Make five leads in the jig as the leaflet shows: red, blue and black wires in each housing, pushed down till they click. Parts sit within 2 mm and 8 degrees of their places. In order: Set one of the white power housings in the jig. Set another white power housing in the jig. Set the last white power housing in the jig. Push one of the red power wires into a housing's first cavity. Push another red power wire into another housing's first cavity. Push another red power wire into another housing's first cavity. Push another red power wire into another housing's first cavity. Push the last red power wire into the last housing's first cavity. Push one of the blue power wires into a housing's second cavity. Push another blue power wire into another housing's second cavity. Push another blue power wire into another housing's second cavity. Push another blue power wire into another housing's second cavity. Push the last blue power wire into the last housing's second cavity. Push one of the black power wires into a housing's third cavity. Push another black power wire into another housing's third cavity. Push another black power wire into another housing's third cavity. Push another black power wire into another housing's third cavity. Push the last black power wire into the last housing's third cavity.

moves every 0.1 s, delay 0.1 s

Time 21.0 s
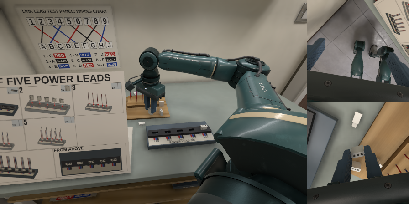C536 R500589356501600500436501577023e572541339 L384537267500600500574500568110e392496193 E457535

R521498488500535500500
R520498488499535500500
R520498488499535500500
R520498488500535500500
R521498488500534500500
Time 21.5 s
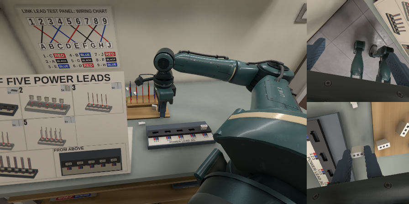C536 R511588349500600500497500600023e583541332 L384537267500600500574500568110e392496193 E457535

R521499489499534500500
R521499489499535500500
R520498488500535500500
R520498488500535500500
R521498488499535500500
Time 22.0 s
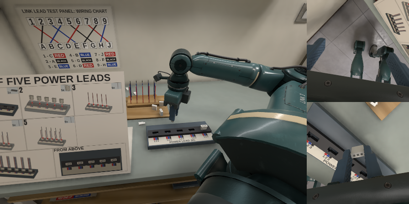C536 R523587342500600500564500577023e594542323 L384537267500600500574500568110e392496193 E457535

R521498488499535500500e517504482
R520498489500534499500e515507482 Le500502501
R519499489500533499500
R518499489499531500500
R516502491499526500500
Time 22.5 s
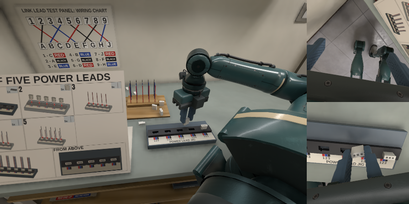C536 R533585337501600500595499531023e602544313 L384536267500600501574500568110e392496193 E457535

R512504493500521500500
R507507496500513500500
R503508498500505500500
R501505500
R501502500500500500500
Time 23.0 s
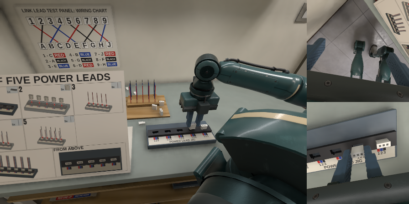C536 R536588335501600500599499511023e605544308 L384537267500600500574500568110e392496193 E457535

R500500500
hold
hold
R500501501
R500502501499500500500
R500503501
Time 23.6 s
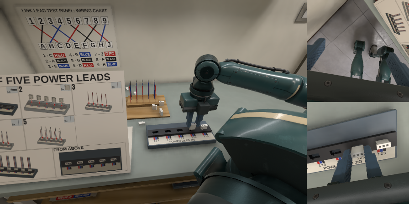C536 R536589335501600499599499510023e605544308 L384537267500600501574500568110e392496193 E457535

R499505500
R500507500
R500508500
R500505500
hold
